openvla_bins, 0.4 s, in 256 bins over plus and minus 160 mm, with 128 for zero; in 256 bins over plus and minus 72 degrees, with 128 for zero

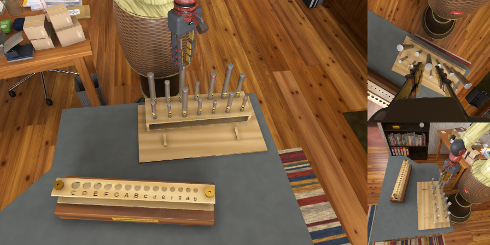R -1 -213 880, -3 58 81, 77 -50 39, 36. Camera 860, 2 -59 -81

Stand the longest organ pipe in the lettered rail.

129 134 136 128 128 128 70
